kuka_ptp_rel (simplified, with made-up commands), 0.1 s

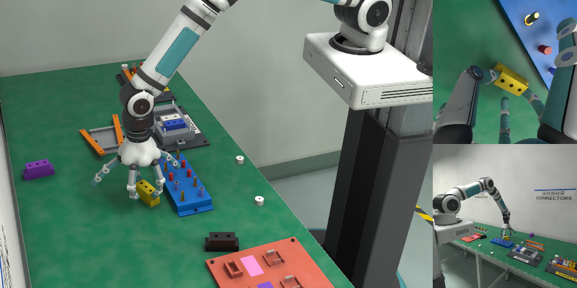R joints -10 62 79 0 39 -89, 667 103 41, 0 0 -100, -14 99 0, 58, tips 0 -28 147, 110 -36 130, 24 37 150, -23 31 146, -111 -36 129. Torso joints 784. Base. Camera 796 1234 884, -23 -81 -53, -97 26 3

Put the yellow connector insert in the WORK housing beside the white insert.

GRIP(43.3)
